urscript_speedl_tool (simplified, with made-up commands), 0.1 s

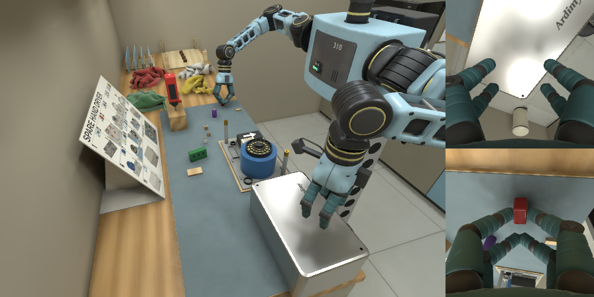R -13 538 1058, -6 94 -32, 95 16 26, 10, tips 19 -13 130, 19 14 130, -19 5 127, -19 -6 127. L 194 397 310, 0 100 0, 70 0 71, 58, tips 18 37 131, 19 -37 131, -19 -37 131, -19 37 131. Base. Camera 1440, -2 62 79, 100 3 0

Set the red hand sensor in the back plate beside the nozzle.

right: speedl(in_tool([-0.030, -0.019, -0.049, 0.00, 0.00, 0.00]), a=5)
right: rq_move(255)
right: set_thumb([0.000, 0.000, 0.000])
right: set_index([0.000, 0.007, 0.014])
right: set_middle([0.000, 0.000, 0.000])
right: set_ring([0.000, 0.000, 0.000])
left: speedl(in_tool([0.000, 0.000, 0.000, 0.00, 0.00, 0.00]), a=5)
left: rq_move(122)
left: set_thumb([0.000, 0.000, 0.000])
left: set_index([0.000, 0.000, 0.000])
left: set_middle([0.000, 0.000, 0.000])
left: set_ring([0.000, 0.000, 0.000])
set_base([0.000, 0.000, 0.00])
